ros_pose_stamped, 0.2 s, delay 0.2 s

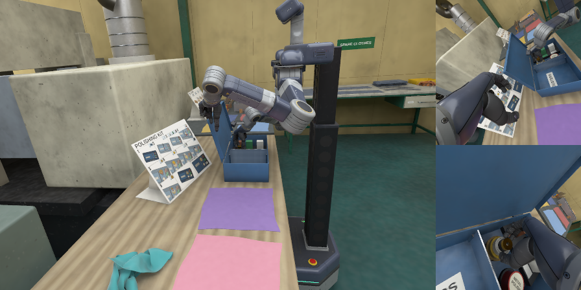R 326 14 86, 0 0 -100, 61 -79 0, 34, tips 16 21 124, 25 70 125, 6 70 126, -10 43 56, -22 41 51. L 381 413 336, 6 -17 -98, -34 92 -18, 55, tips 15 -12 124, 24 -82 125, 6 -82 125, -10 -40 66, -21 -40 60. Base. Camera 193 1343 603, 18 -92 -35, -98 -17 -8
right_pose: {position: {x: 0.3263, y: 0.0145, z: 0.0858}, orientation: {x: -0.947, y: -0.322, z: 0.001, w: 0.000}}
right_gripper: {position: 0.0339}
right_thumb: {thumb_x: 0.0158, thumb_y: 0.0212, thumb_z: 0.1239}
right_index: {index_x: 0.0249, index_y: 0.0699, index_z: 0.1254}
right_middle: {middle_x: 0.0063, middle_y: 0.0702, middle_z: 0.1255}
right_ring: {ring_x: -0.0098, ring_y: 0.0426, ring_z: 0.0562}
right_little: {little_x: -0.0218, little_y: 0.0415, little_z: 0.0514}
left_pose: {position: {x: 0.3811, y: 0.4135, z: 0.3364}, orientation: {x: -0.177, y: 0.980, z: -0.088, w: 0.016}}
left_gripper: {position: 0.0548}
left_thumb: {thumb_x: 0.0148, thumb_y: -0.0119, thumb_z: 0.1244}
left_index: {index_x: 0.0237, index_y: -0.0817, index_z: 0.1249}
left_middle: {middle_x: 0.0060, middle_y: -0.0816, middle_z: 0.1249}
left_ring: {ring_x: -0.0103, ring_y: -0.0402, ring_z: 0.0663}
left_little: {little_x: -0.0212, little_y: -0.0395, little_z: 0.0599}
base: {forward: 0.0000, left: 0.0000, turn_left: 0.000}

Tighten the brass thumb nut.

right_pose: {position: {x: 0.3268, y: 0.0129, z: 0.0859}, orientation: {x: -0.836, y: -0.548, z: 0.003, w: -0.001}}
right_gripper: {position: 0.0435}
right_thumb: {thumb_x: 0.0147, thumb_y: 0.0177, thumb_z: 0.1239}
right_index: {index_x: 0.0237, index_y: 0.0761, index_z: 0.1251}
right_middle: {middle_x: 0.0063, middle_y: 0.0761, middle_z: 0.1250}
right_ring: {ring_x: -0.0098, ring_y: 0.0406, ring_z: 0.0632}
right_little: {little_x: -0.0219, little_y: 0.0402, little_z: 0.0571}
left_pose: {position: {x: 0.3811, y: 0.4125, z: 0.3368}, orientation: {x: -0.177, y: 0.980, z: -0.087, w: 0.016}}
left_gripper: {position: 0.0549}
left_thumb: {thumb_x: 0.0148, thumb_y: -0.0113, thumb_z: 0.1245}
left_index: {index_x: 0.0237, index_y: -0.0819, index_z: 0.1250}
left_middle: {middle_x: 0.0060, middle_y: -0.0811, middle_z: 0.1252}
left_ring: {ring_x: -0.0104, ring_y: -0.0403, ring_z: 0.0664}
left_little: {little_x: -0.0208, little_y: -0.0395, little_z: 0.0599}
base: {forward: -0.0001, left: 0.0000, turn_left: 0.000}
